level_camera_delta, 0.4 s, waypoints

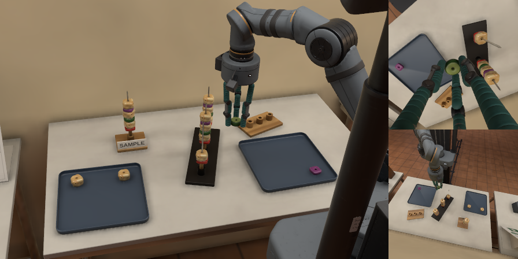R 135 731 1070, 0 100 0, -91 0 -40, 33. Base. Camera 939, 1 58 81, 100 -2 0

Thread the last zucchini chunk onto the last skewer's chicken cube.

R409473500500500500495 B500500500
